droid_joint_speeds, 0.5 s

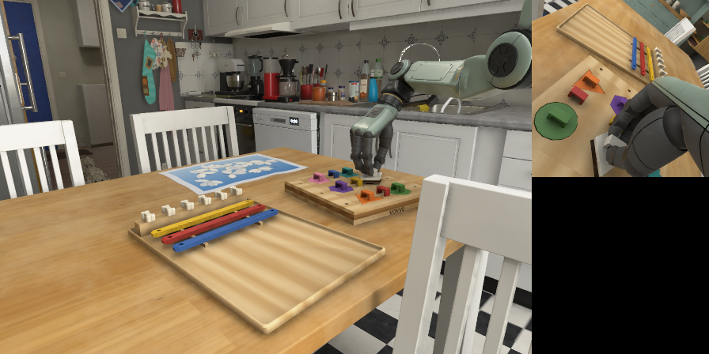R joints 55 21 71 37 -101 -102, 443 -319 75, 1 1 -100, 63 77 1, 11, tips 20 40 148, 30 70 150, 8 70 150, -13 51 68. Torso joints 745. Camera 376 633 321, 34 -90 -28, -94 -35 -2

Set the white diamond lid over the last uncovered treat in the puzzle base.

[0.00, 0.01, -0.12, -0.01, 0.09, -0.07, 1.00, 0.000, 0.000, 0.000, 0.000, 0.000, 0.000, 0.000, 0.000, 0.000, 0.000, 0.000, 0.000, 0.000]
